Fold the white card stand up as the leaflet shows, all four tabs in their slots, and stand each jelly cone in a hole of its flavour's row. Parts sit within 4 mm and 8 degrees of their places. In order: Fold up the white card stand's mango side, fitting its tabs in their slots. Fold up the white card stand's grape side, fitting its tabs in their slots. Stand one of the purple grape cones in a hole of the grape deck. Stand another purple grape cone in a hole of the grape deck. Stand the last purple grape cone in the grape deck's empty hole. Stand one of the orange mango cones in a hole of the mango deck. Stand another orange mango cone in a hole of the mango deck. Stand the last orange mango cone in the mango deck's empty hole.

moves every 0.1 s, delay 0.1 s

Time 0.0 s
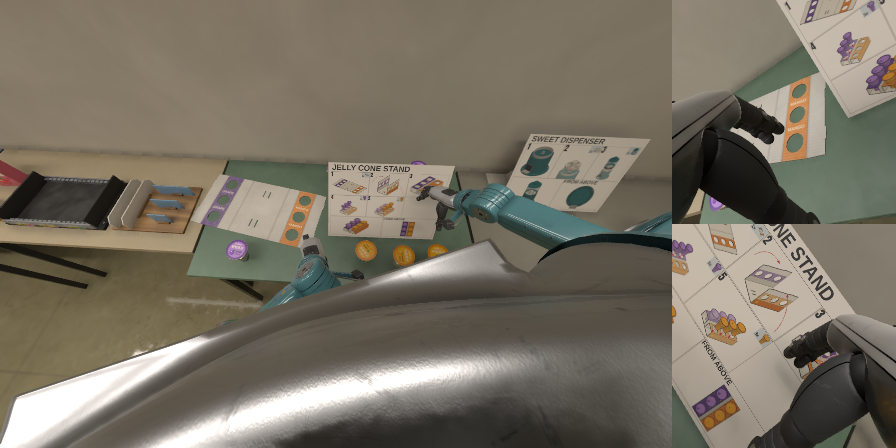C562 R577656341500600500469500595096t515488623i521606624m504606625e622578263 L489653300500600500531500405096t515512623i521394624m504394625e442612227 E482562

hold
Lm500502500
Li498500500m500519499
Li496500500m500544485
Li495500500m501554462
Lm502540457
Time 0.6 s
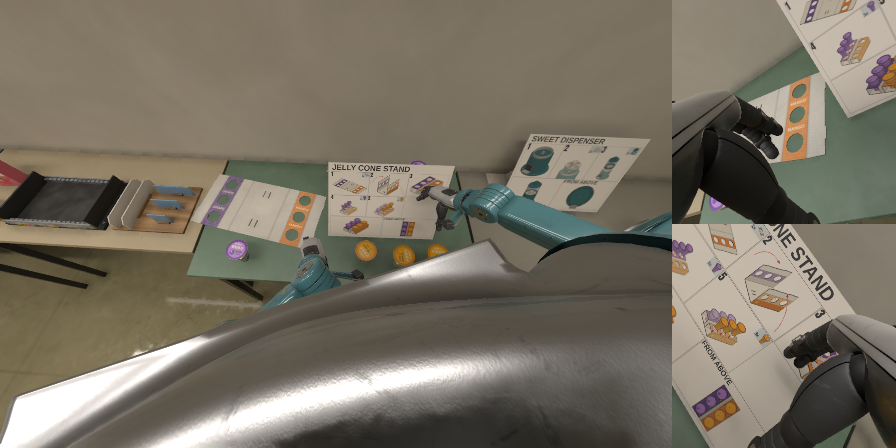C562 R577656341500600500469500595096t515488623i521606624m504606625e622578263 L489653300500600500531500405080t515512623i517394624m504440608e442612227 E482562

Li498500500m502517470
Lm501504488
Lm500501494
Lm500500495
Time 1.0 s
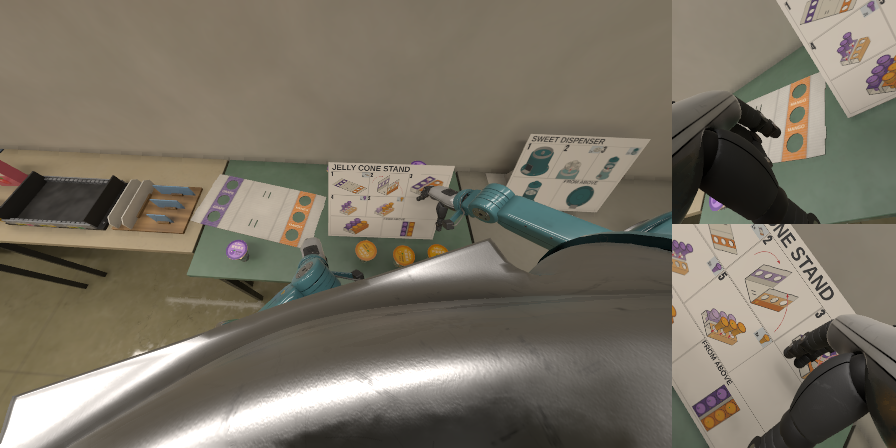C562 R577656341500600500469500595096t515488623i521606624m504606625e622578263 L489653300500600500531500405072t515512623i516395624m506457578e442612227 E482562

Rm500498500
Ri498500500m500481499
Ri496500500m500456485
Ri495500500m501446462
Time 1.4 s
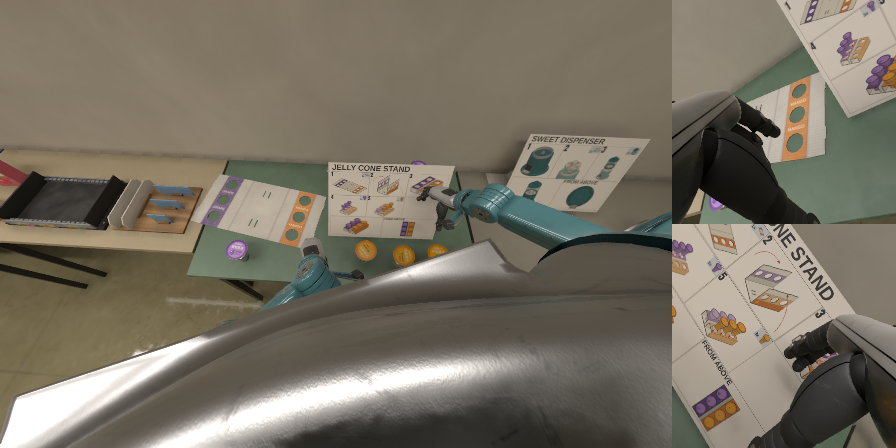C562 R577656341500600500469500595096t515488623i520606624m504593625e622578263 L489653300500600500531500405072t515512623i516394624m506457574e442612227 E482562

Rm502460457
Ri498500500m502483470
Rm501496488
Rm500499494
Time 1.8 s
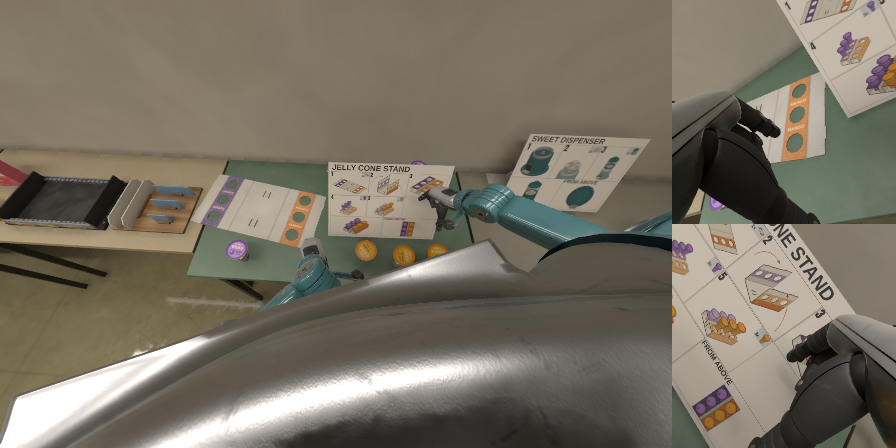C562 R577656341500600500469500595071t515488623i516605624m506544580e622578263 L489653300500600500531500405072t515512623i516394624m506457574e442612227 E482562

Rm500500495
Le495499505
Le489497513
Le484496519
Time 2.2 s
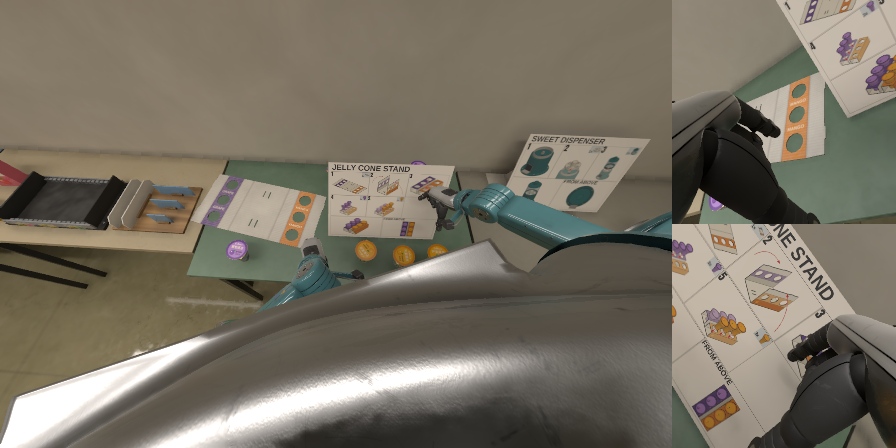C562 R577656341500600500469500595072t515488623i516605624m506544574e621578263 L489653300500600500531500405072t515512623i516394624m506457574e439611230 E482562

Le485495519
hold
hold
hold
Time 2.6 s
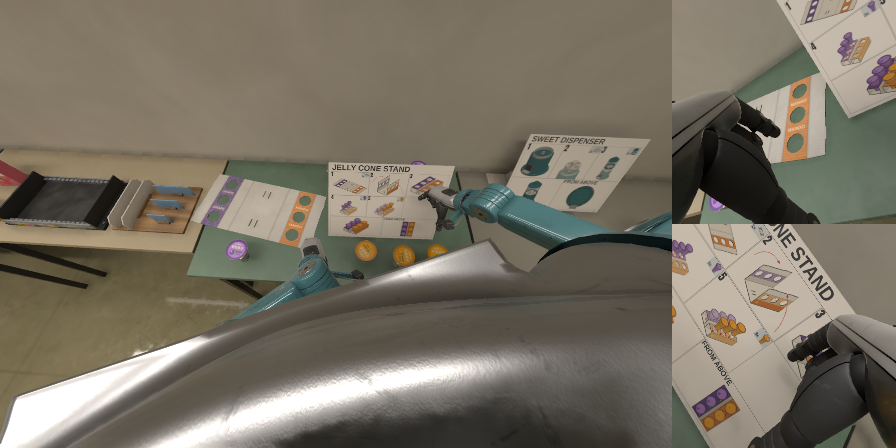C562 R577656341500600500469500595072t515488623i516606624m506544574e622578263 L489653300500600500531500405072t515512623i516394624m506457574e436610234 E482562

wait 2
B501502498
B504509491
B508519481
B513529470
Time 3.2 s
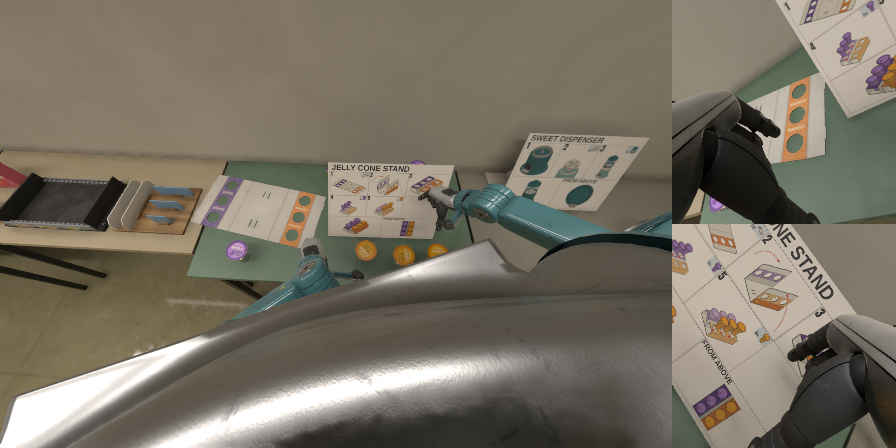C562 R577656341500600500469500595072t515488623i516606624m506544574e619578262 L489653300500600500531500405072t515512623i516394624m506457574e433610235 E482562

B518537461
B521545453
B524551447
B527555443
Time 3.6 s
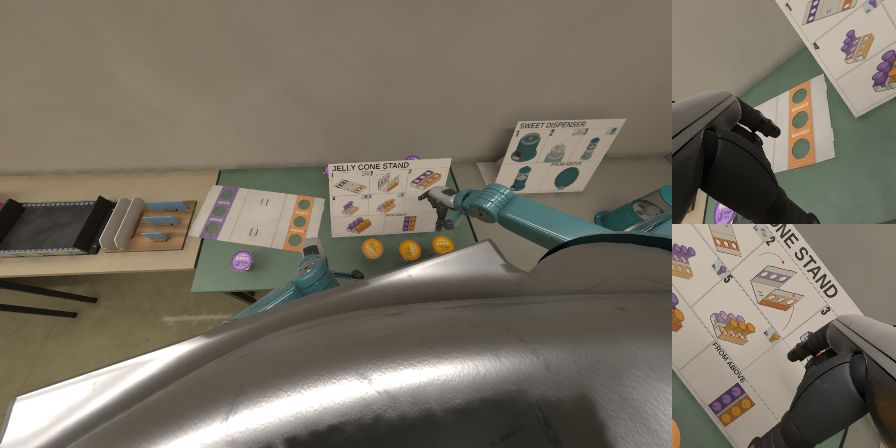C562 R577656341500600500469500595072t515488623i516606624m506544574e619578261 L489653300500600500531500405072t515512623i516394624m506457574e432610236 E482562

B529557439
B529559437
B529559438
B528557440
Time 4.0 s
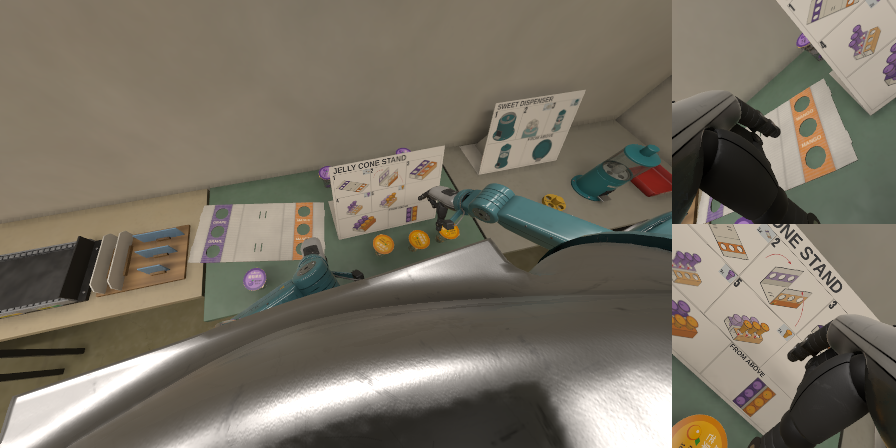C562 R577656341500600500469500595072t515488623i516606624m506544574e619578261 L489653300500600500531500405072t515512623i516394624m506457574e432610236 E482562

B527553444
B524548449
B520542456
B516535463
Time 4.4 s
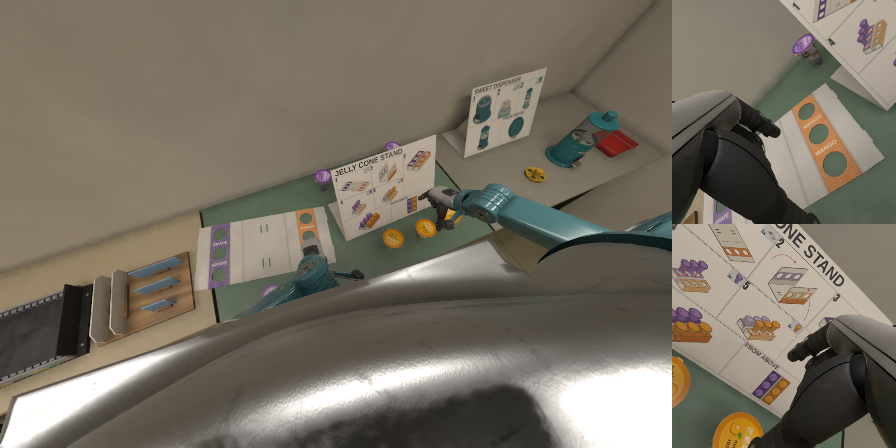C562 R577656341500600500469500595072t515488623i516606624m506544574e620578261 L490653300500600500531500405072t515512623i516394624m506457574e434610235 E482562

B512526472
B507516482
B503507493
hold
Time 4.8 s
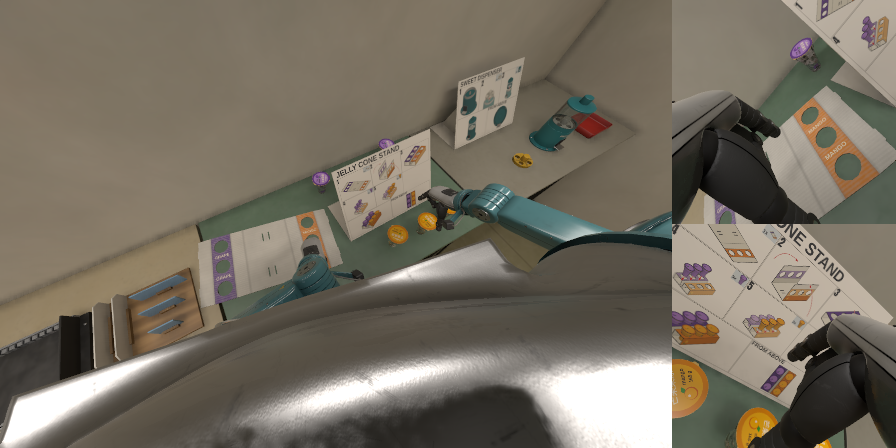C562 R578656341500600500469500595072t515488623i516606624m506544574e622578263 L490653300500600500531500405072t515512623i516394624m506457574e437610234 E482562

hold
hold
hold
R490500499500496500500t500502501i500498501 L493500501500504500500t500498501i500502501
